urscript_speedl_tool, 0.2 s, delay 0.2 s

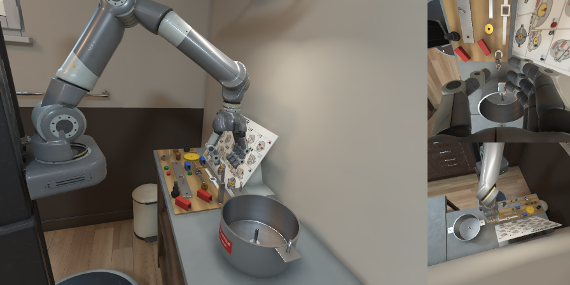R 70 340 736, 0 100 0, 95 0 30, 34, tips 0 -30 176, 30 28 178, 0 28 178, -30 28 178. Camera 525, 3 36 93, 100 -9 0

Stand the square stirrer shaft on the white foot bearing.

speedl(in_tool([0.001, 0.000, 0.100, 0.00, 0.00, -0.13]), a=5)
rq_move(199)
set_thumb([0.000, 0.000, 0.000])
set_index([0.000, 0.000, 0.000])
set_middle([0.000, 0.000, 0.000])
set_ring([0.000, 0.000, 0.000])
